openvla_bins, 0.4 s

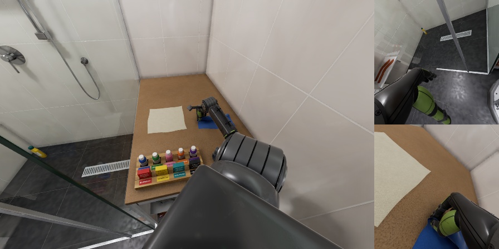R 83 -41 864, 0 71 71, -18 -70 69, 0, tips 16 33 123, 22 45 124, 7 45 124, -13 47 122, -27 49 109. L -397 626 352, 14 77 62, 81 28 -52, 96, tips 15 12 123, 21 -106 124, 4 -106 125, -13 -107 122, -28 -104 102. Base. Head -55 45. Camera 1415, 0 -71 -71

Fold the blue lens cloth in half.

129 121 119 128 128 128 0 128 128 128 128 128 128 128 128 128 128 128 128 128 128 128 128 128 128 128 128 128 255 128 128 128 128 128 128 128 128 128 128 128 128 128 128 128 128 128 128 128 128
